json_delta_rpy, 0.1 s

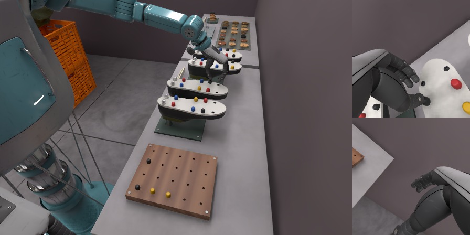R 407 -197 240, 0 0 -100, 100 0 0, 96, tips 15 -12 123, 21 106 124, 4 106 125. L 526 525 134, 1 0 -100, -97 -23 -1, 22, tips 15 -28 124, 24 -65 125, 7 -66 126. Base. Camera 627 -218 586, -26 68 -68, 94 34 -1

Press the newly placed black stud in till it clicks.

{"left": {"position": {"x": -0.6, "y": 0.1, "z": -5.2}, "grip": 0.24}}
